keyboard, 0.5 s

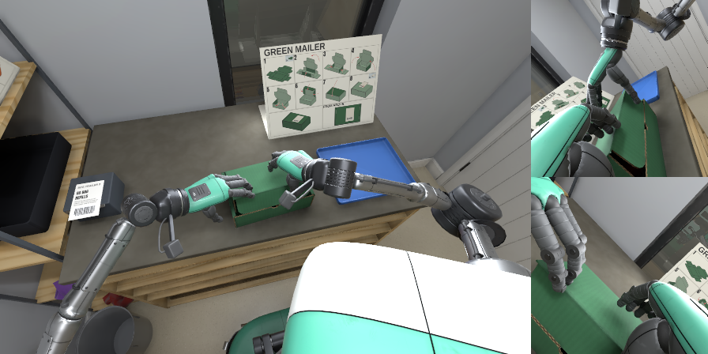R 49 549 346, -12 99 12, -53 -17 83, 80, tips 15 1 126, 21 95 126, 4 97 125, -12 94 122, -28 95 107. L -74 549 273, 38 91 18, -77 42 -49, 87, tips 15 5 124, 21 -98 125, 4 -98 126, -12 -99 122, -27 -95 107. Base. Camera 679, 1 84 55, 100 -1 0

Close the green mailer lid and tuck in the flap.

R> d14 r25 w3 z7 thumb 0 -5 -2 index 0 4 -1 middle 0 1 0 ring 0 4 0 little 0 3 -2 L> d2 f34 s10 k7 e2 j4
